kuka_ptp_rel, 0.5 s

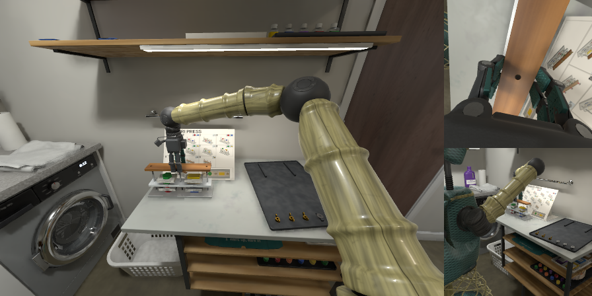R joints 125 12 60 84 -52 -76 -21, 778 79 162, -1 -1 -100, 98 -20 0, 56. Torso joints 458. Base. Camera 141 -17 539, 89 -16 -43, -18 -98 0

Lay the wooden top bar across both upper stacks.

PTP_REL {A1 -0.22, A2 0.18, A3 -0.41, A4 0.77, A5 -0.55, A6 1.47, A7 0.35}
GRIP(44.1)
